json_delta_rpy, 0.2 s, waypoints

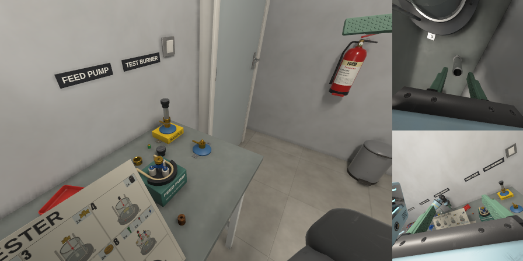R 272 -334 539, 79 61 -12, 54 -77 -33, 110. L 625 371 114, 2 0 -100, 84 54 1, 46. Base. Camera 164 -44 536, 72 -41 -55, -50 -87 0

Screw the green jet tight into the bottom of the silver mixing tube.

{"right": {"position": {"x": 0.1, "y": 0.0, "z": 0.0}}, "left": {"position": {"x": 0.0, "y": -0.5, "z": -22.9}, "rotation": {"roll": 0.0, "pitch": -0.1, "yaw": 0.0}}}
